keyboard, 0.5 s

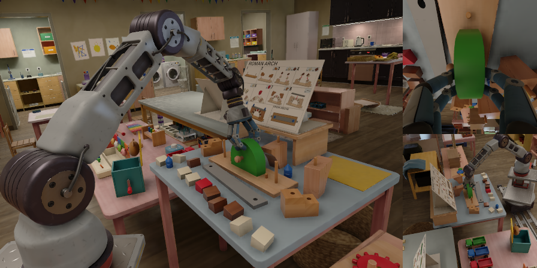R 138 358 914, 18 94 -29, 85 0 53, 38, tips 18 -26 146, 18 27 146, -18 27 146, -18 -27 146. Base. Camera 472, -3 31 95, 100 9 0

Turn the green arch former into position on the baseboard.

> x15
